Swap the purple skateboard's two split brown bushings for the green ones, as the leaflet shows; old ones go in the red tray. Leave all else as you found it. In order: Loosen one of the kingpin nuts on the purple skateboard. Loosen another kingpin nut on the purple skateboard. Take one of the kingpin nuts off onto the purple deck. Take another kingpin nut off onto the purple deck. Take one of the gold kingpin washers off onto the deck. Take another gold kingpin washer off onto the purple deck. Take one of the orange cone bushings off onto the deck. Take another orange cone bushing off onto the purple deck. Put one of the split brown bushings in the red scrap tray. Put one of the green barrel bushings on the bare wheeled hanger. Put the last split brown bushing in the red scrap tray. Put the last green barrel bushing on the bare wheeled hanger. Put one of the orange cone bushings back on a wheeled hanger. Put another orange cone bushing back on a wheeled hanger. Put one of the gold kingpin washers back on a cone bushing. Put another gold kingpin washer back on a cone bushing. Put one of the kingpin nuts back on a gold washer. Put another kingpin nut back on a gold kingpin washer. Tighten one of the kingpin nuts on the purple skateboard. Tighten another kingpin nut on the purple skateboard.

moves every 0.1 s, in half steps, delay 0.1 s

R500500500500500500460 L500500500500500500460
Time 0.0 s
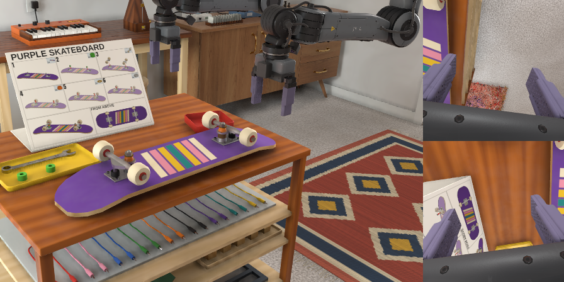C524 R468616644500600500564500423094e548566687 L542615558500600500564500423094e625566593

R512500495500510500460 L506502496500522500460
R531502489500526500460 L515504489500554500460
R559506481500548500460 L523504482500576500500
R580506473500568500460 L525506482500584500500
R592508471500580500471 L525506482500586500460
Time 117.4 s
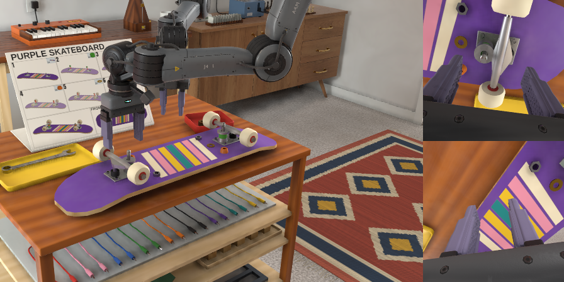C524 R477638602500600500600500494040e490572690 L450638548500600500424500435079e537581553

B497503492
B495506482
B493509472
B491513464
B489516456
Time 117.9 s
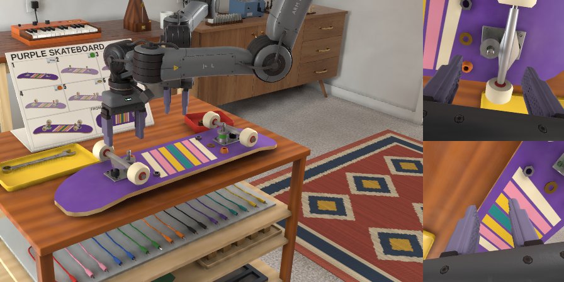C524 R481638605500600500599500487040e497572692 L450638552500600500420500440079e537581552

B488518448
B486521441
B484523435
B483525430
B483527426
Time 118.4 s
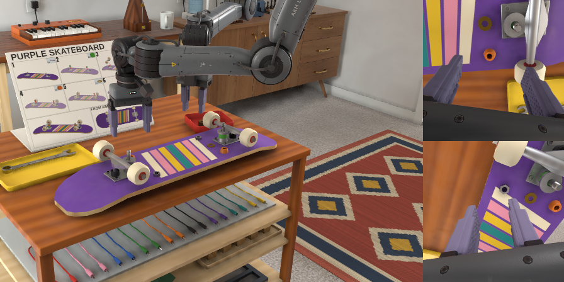C524 R496638611500600500593500463040e536572691 L453638568500600500408500461079e537581546

B482528423
B482528421
B482528421
B482528421
B482528422
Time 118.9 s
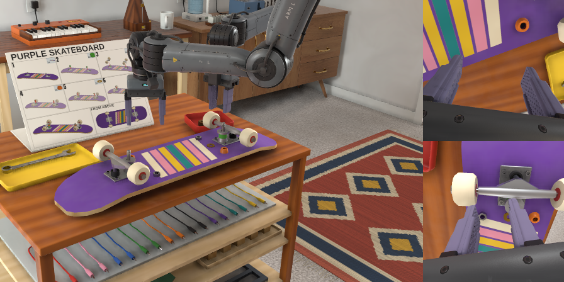C524 R514638614500600500579500439040e569572682 L461638584500600500401500488079e536581540

B482527424
B483526428
B484524433
B485522439
B486519445
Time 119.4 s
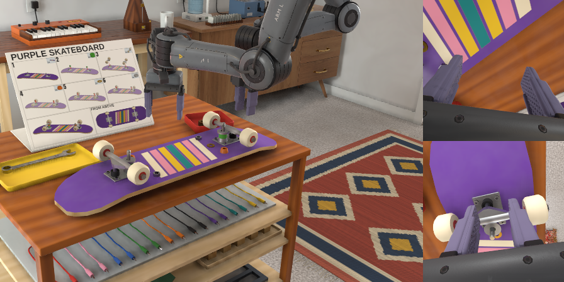C524 R534638611500600500558500418040e610572657 L474638598500600500402500518079e533581533

B488517452
B491514460
B493511469
B494508478
B496504487
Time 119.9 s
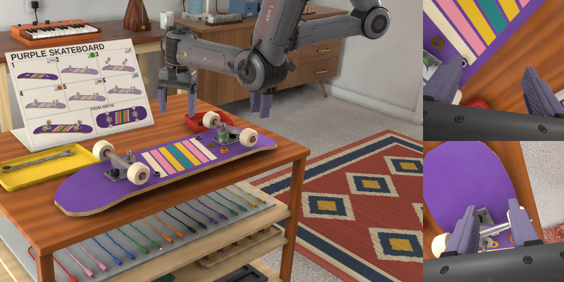C524 R542638607500600500546500411040e624572642 L481638603500600500405500532079e530581531

hold
hold
hold
hold
hold
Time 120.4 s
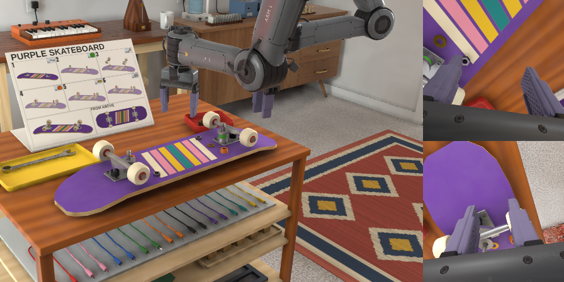C524 R543638607500600500545500411040e625572641 L482638603500600500405500532079e530581531

hold
L487500485500470500460
L475502470500438500460
L467504462500420500460
L466504461500414500500
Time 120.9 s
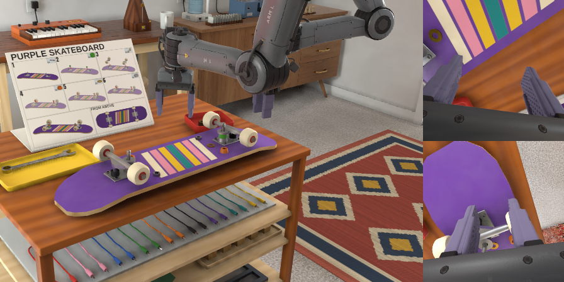C524 R543638607500600500545500411040e625572641 L478638599500600500400500502078e531581529

L464502460500412500460
R496500498500500500489 L465502458500412500473
R482502487500496500500 L463504457500412500500
R465504472500490500500 L463504457499412502500
R442504454500484500500 L462502459499412502500
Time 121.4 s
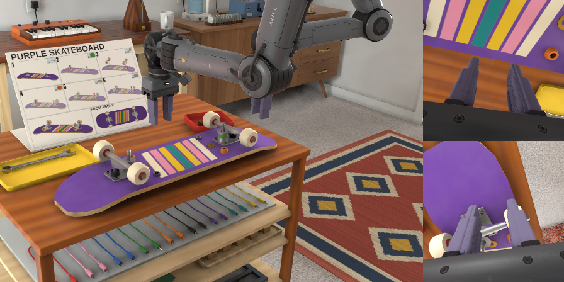C524 R540638605500600500547500412029e623573641 L469639588500600500433501426035e532582524

R425506439500480500500 L464502460500412500500
R417508433500480500500 L462502459500412500500
R421506437500480500500 L462502459500412500500
R438504450500484500500 L465502458500412500500
R455504465500488500500 L466504459498414499500
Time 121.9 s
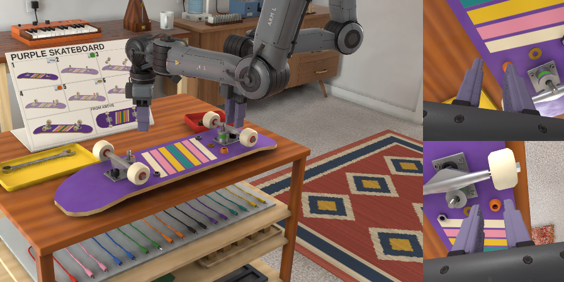C524 R520640589500600500562500422029e601582632 L458640576500600501513501401029e530582522

R478502481 L469504463498420499500
R494500495 L473502469499430502500
L486502484499460502500
L495500496500488500500
hold
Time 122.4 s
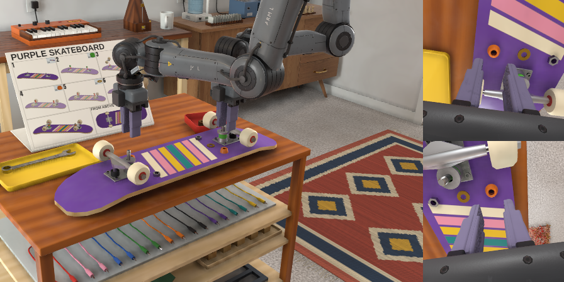C524 R516641586500600500565500424029e594583629 L452641569500600500566500425029e527582521

L500500500
R500502500 L501504498
R499516502 L501516498
R499532502 L500532500
R500550504 L500550500
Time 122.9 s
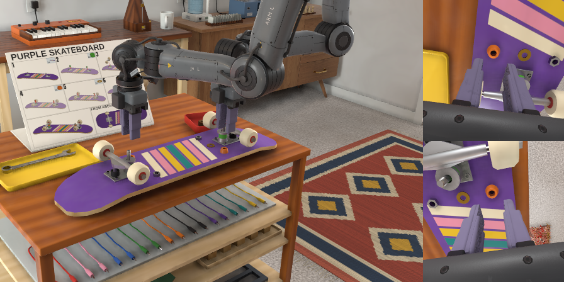C524 R516644586500600500565500424029e593583630 L452644568500600500565500424029e528582522

R500562504 L500562500
R500560504 L499560497
R499548502 L500548500
R498534499 L501534498
R500524500 L500522500
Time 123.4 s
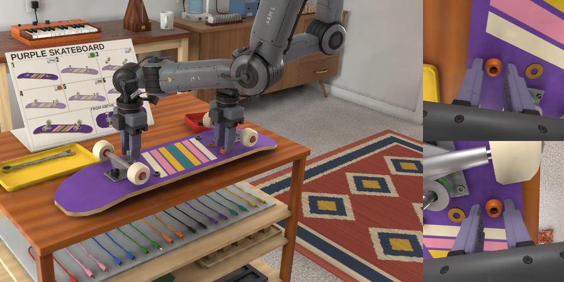C524 R516658587500600500565500424029e588583635 L452658568500600500565500424029e528581527

R502512501 L500512500
hold
hold
R500500500500500500471 L500500500500500500471
R500502500
L500502500
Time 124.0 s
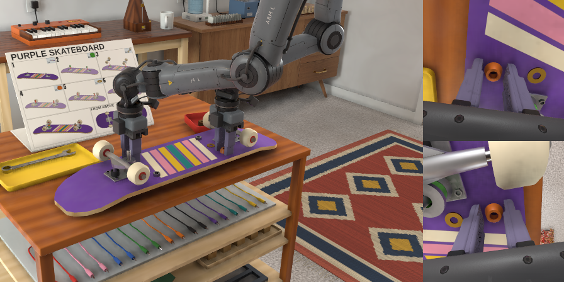C524 R516660587500600500565500424029e588583635 L452660568500600500565500424029e528581527

R499502502500500500500
hold
R499502502
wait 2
R499484502 L500484500
R499464502 L500464500
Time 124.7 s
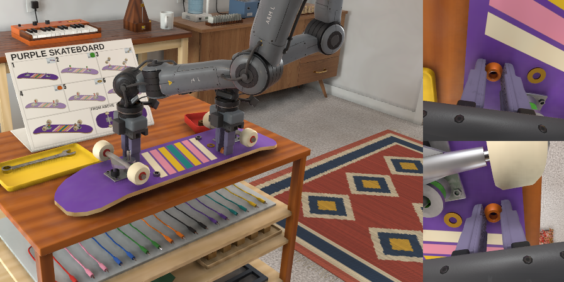C524 R516660587500600500565500424022e588583635 L452660568500600500565500424023e528581527

R500440500 L500438500
R499422502 L500422496
R498418513 L502418483
R499424530 L502424468
R498446555 L503446444
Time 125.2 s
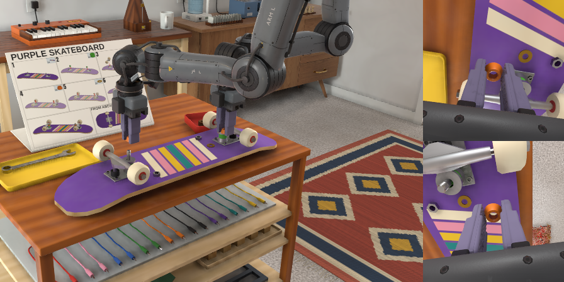C524 R516643588500600500565500424022e594583630 L452643567500600500565500424023e529582521

R496468572 L505470427
R499482566 L504484433
R501490545 L502490454
R498494523 L501496476
R498498508
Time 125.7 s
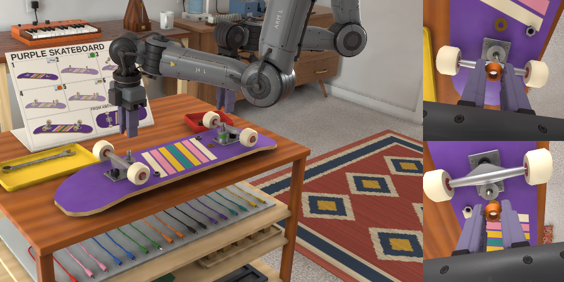C524 R515634603500600500565500424022e602582624 L453634551500600501565500424023e533583512

hold
hold
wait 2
R498500499
hold
hold
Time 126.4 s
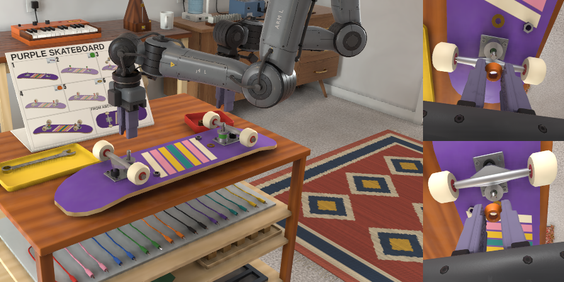C524 R515633604500600500565500424022e601582624 L452634550500600500565500424023e533583512

hold
R500522500 L502520501
R500542500 L502542501
R501546503 L502546501
R500542500 L500540500
R500534500 L500532500
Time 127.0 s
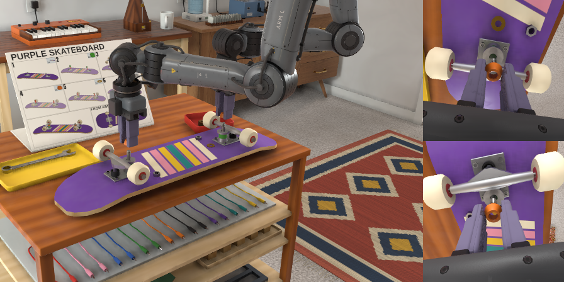C524 R515642604500600500565500424022e600582629 L453642550501600500565500424023e534583515

R500524500 L500524500
R500512500 L500514500
R500504500
hold
hold
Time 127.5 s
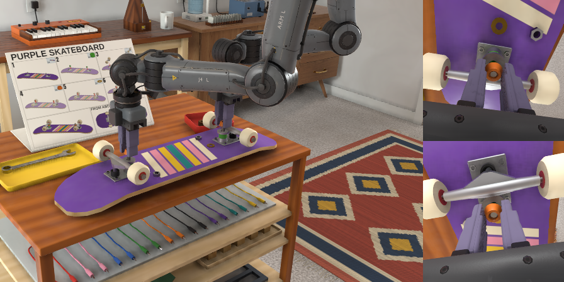C524 R515646604500600500565500424022e599583631 L453646550500600500565500424023e535583516

R500510500 L500510500
R500518500 L500518500
R499518502 L500518500
R500516500500500500510 L500516500500500500510
R500510500500500500506 L500510500500500500506
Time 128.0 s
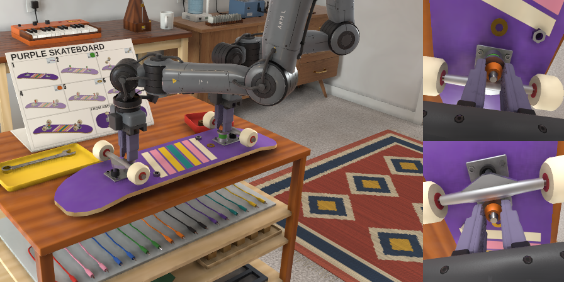C524 R515650604500600500565500424022e598583632 L453650550500600500565500424023e535583517

hold
hold
hold
hold
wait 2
R500480500 L500480500
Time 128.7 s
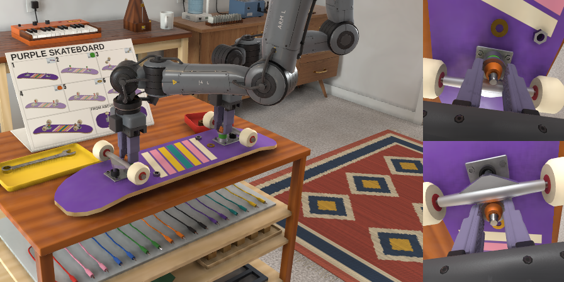C524 R515651604500600500565500424028e598583633 L453650550500600500565500424029e535583517

R496458498500500500504 L503458504500500500504
R481448484 L517448515
R466452470 L533454527
R461476466 L538476532
R466500470 L534498530
